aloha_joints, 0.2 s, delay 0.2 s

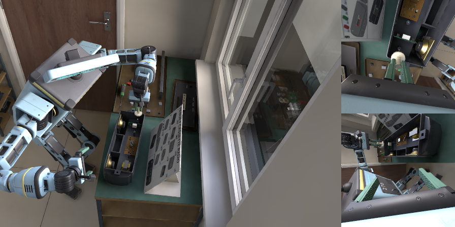R joints 108 89 -66 110 149 -80 -3, 394 -327 232, -5 85 -52, 37 -47 -80, 108. L joints 128 35 -81 115 -80 100 9, 442 127 168, 0 1 -100, -95 -31 0, 14. Torso joints 335. Base. Camera 877 -946 1461, -15 65 -75, 92 36 13
[2.231, 0.610, -1.409, 1.999, -1.402, 1.749, 0.157, 0.13, 1.881, 1.558, -1.154, 1.919, 2.596, -1.398, -0.048, 0.98, 0.335, 0.000, 0.000, 0.000]

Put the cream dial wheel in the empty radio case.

[2.199, 0.554, -1.430, 1.972, -1.450, 1.723, 0.139, 0.07, 1.881, 1.558, -1.154, 1.918, 2.597, -1.398, -0.049, 0.98, 0.335, 0.000, 0.000, 0.000]
